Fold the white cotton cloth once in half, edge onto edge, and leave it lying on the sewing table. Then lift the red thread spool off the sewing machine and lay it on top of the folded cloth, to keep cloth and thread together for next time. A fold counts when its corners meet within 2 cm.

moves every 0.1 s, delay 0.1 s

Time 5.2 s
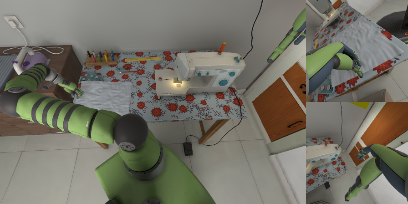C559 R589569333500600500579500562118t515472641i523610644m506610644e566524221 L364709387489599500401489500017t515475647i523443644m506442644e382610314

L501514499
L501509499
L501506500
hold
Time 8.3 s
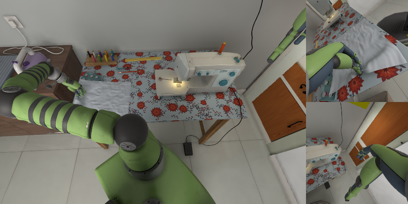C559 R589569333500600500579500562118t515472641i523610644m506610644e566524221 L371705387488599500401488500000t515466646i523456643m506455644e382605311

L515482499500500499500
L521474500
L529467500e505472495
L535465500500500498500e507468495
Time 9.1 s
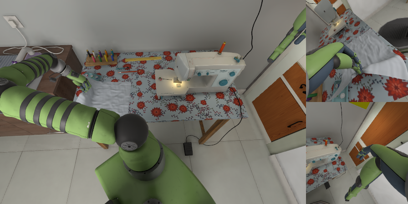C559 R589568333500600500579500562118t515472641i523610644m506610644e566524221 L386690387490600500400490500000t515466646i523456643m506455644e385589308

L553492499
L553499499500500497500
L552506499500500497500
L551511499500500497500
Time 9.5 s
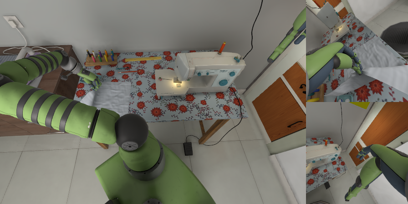C559 R592566335500600500578500562118t515472641i523610644m506610644e569521222 L406683387493600500400493499000t515466646i523456643m506455644e390582307

L550515499500500497500
L548518499
L543520499500500498500
L539521500500501498500
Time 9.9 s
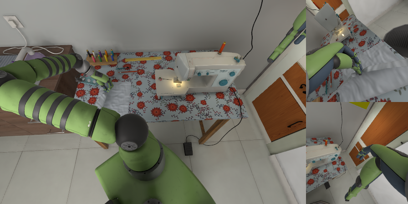C559 R589568333500600500579500562118t515472641i523610644m506610644e566524221 L424690387496600500400496500000t515466646i523456643m506455644e387585311

L536523499500500498500
L534524499500500498500
L533524499500500498500
L531523499e502513520
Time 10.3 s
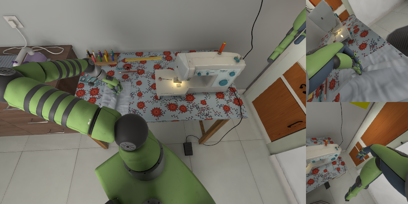C559 R589568333500600500579500562118t515472641i523610644m506610644e566524221 L435697387498600500400498500000t515466646i523456643m506455644e387589317

L529523499e502513520
L526522499501500499500e502513518
L520519499
L515516499
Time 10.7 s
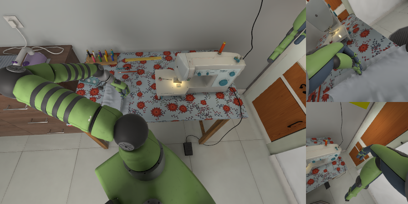C559 R589568333500600500579500562118t515472641i523610644m506610644e565524221 L447707387499600500400499500000t515466646i523456643m506455644e388594323

L509511499
L506507499
L503503500t501494500i499501499m500499499
L503501499t501503501i500493500m500492500
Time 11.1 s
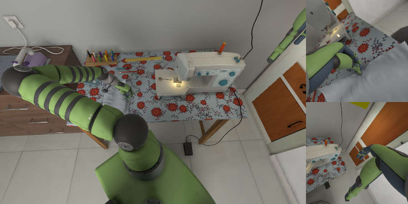C559 R589569333500600500579500562118t515472641i523610644m506610644e565524221 L451711387500600500400500500000t515466646i523456643m506455644e388597327

L503500499t500508500i500488500m500488500
L504499499t500511500i500488500m500489500
Lt500507500m500494500
L504498499i500497500
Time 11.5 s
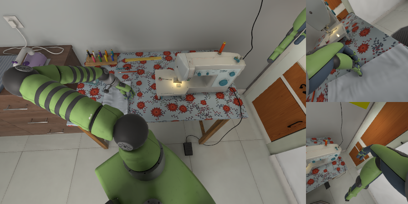C559 R589569333500600500579500562118t515472641i523610644m506610644e565524221 L452712387500600500400500500012t515472646i523445643m506444643e388597327

L505492499
L506485499
L507471500
L507461499
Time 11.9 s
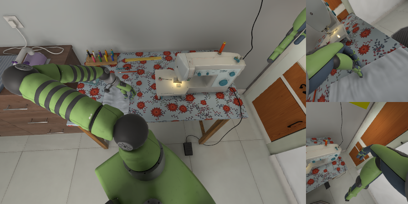C559 R589569333500600500579500562118t515472641i523610644m506610644e566524221 L454710387500600500400500500018t515475646i523442643m506442643e389595327

L505458499
L503463498
L501477499
hold
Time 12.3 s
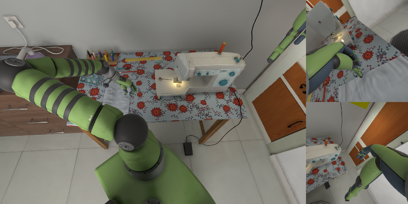C559 R589569333500600500579500562118t515472641i523610644m506610644e565524221 L455697387500600500400500500018t515475646i523442643m506442643e390586324

hold
hold
hold
L504494501499499499500t500507500i500494500m500494500
L508488503498498499500t500510500i500492500m500491500
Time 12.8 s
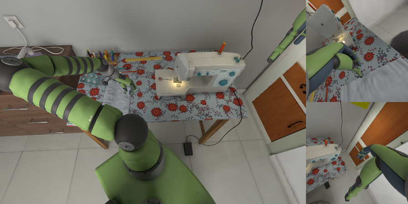C559 R589569333500600500579500562118t515472641i523610644m506610644e565524221 L455695387500600500400500500018t515475646i523442643m506442643e391585323

L516477507495496497500
L523468510492494496500
L531458514489492494500t500501500e513486516
L536453517487490492500e515485518
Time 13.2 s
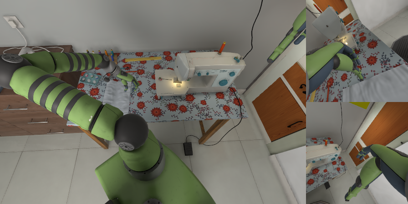C559 R589569333500600500579500562118t515472641i523610644m506610644e565524221 L460689388503600495400503496036t515485646i523434643m506434643e392583325

L540450518486488491500e515487519
L541451519485487491500
L542452521485487491500
L543454522485488491500
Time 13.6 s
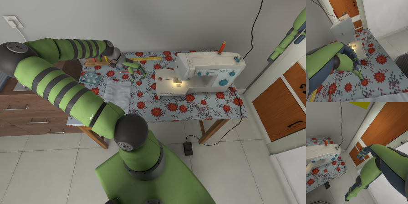C559 R589568333500600500579500562118t515472641i523610644m506610644e565524221 L474672394514597480402510482036t515485646i523434643m506433643e398577332

L544455523485488491500
L545457524485488491500
L546459525484487491500
L546461525484487491500
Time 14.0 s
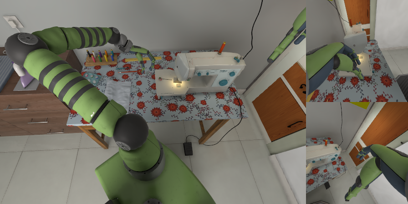C559 R589569333500600500579500562118t515472641i523610644m506610644e565524221 L490656401527590466407515465036t515485646i523434643m506433643e403576340

L547463526485487491500
L548465526485487491500
L550468527485487491500
L551470527485487491500e524504528
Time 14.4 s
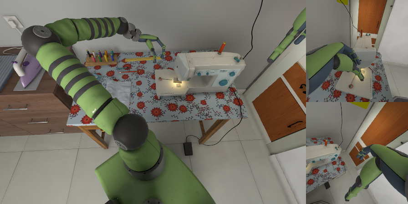C559 R589569333500600500579500562118t515472641i523610644m506610644e565524221 L504644409541580456414516451036t515485646i523434643m506433643e410576350

L552472528485487491500e525506528
L553475527485487491500e526507528
L555478527485487491500e526510528
L556480525486487491500e527511528
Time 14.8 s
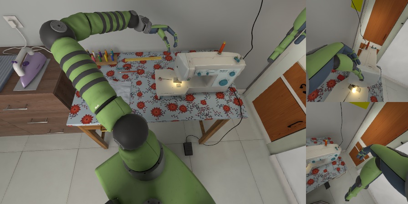C559 R589568333500600500579500562118t515472641i523610644m506610644e565524220 L523633419555566449425514436036t515485646i523434643m506433643e419578359

L557483524486487491500e527513527
L559486522486487491500e529513526
L561492519486488491500
L563496515488489493500
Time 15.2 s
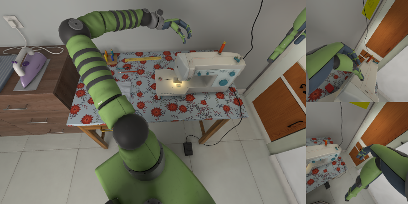C559 R589568333500600500579500562118t515472641i523610644m506610644e565524220 L546625429571548448438507422036t515485646i523434643m506433643e429582369

L563502509491491494500
L562507503494494496500
L556512497497496498500
L547513493
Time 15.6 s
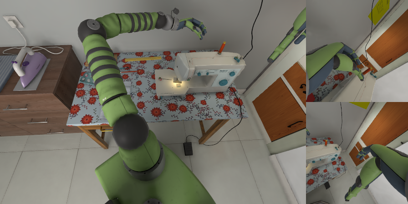C559 R589568333500600500579500562118t515472641i523610644m506610644e565524220 L566624433579536450446501416036t515485646i523434643m506433643e440588378

L534511491500499500500
L521508492
L511505494
hold
